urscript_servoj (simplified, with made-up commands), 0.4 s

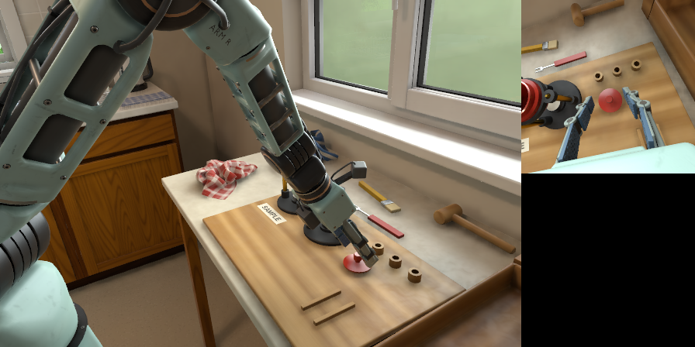R joints 46 39 42 119 -98 25 -88, 574 -129 62, 48 -16 -86, -31 -95 0, 66. Torso joints 324. Camera 37 -474 529, 60 68 -42, 73 -68 -8
servoj([0.8036, 0.6736, 0.7257, 2.0824, -1.7104, 0.4331, -1.5436])
rq_move(133)
set_torso([0.324])

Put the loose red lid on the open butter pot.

servoj([0.7995, 0.6938, 0.7155, 2.0764, -1.7301, 0.4283, -1.5293])
rq_move(191)
